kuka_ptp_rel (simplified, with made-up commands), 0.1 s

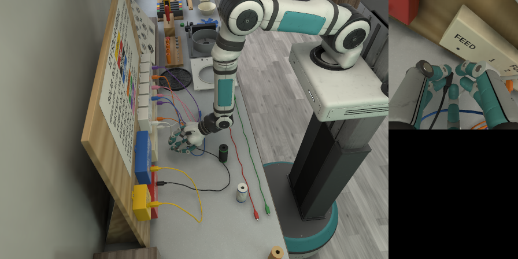R joints -8 65 115 12 -52 108, 630 38 119, 78 -6 -62, -26 -93 -24, 23, tips 0 -19 147, 18 -6 147, 11 16 146, -11 17 147, -19 -7 147. Torso joints 922. Base. Camera 561 767 1059, -1 -65 -76, -100 8 -5

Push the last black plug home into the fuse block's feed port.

PTP_REL {A1 0.58, A2 0.32, A3 -0.87, A4 -1.60, A5 0.67, A6 -0.19}
GRIP(8.3)
